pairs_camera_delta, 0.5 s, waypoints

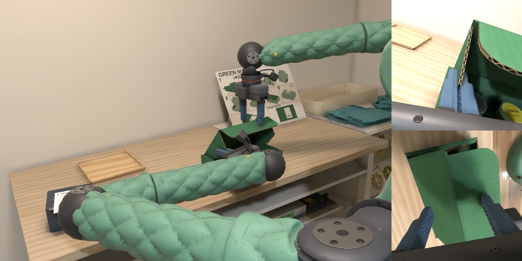R 186 -38 1241, 5 95 32, 57 23 -79, 69. L 81 68 1200, -59 -13 80, 79 -29 54, 2. Base. Camera 566, -5 -94 -33

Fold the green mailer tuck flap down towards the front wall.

R: position x=-2 y=+18 z=+14 rotation rx=+0.2 ry=-0.1 rz=+0.0 grip=+1 | L: position x=-1 y=+0 z=+0 rotation rx=-1.1 ry=+0.3 rz=-0.9 grip=+22 | base forward=+0 left=+0 turn_left=+0.0
